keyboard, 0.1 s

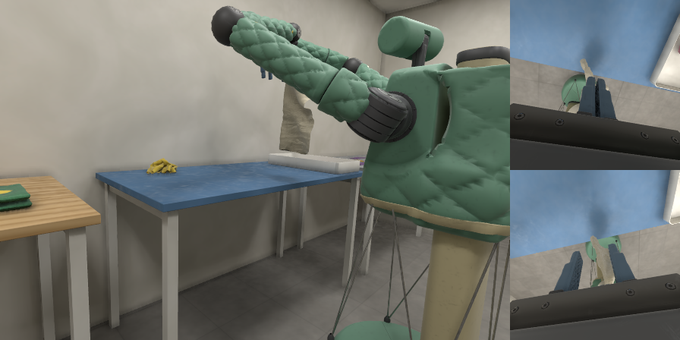R 50 -269 1519, 9 99 -9, 72 0 69, 40. L 133 -242 1430, -8 99 9, 72 0 69, 3. Base. Camera 1040, 1 14 99, 100 -4 0

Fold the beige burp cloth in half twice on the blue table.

R> a2 r7 w1 L> x3
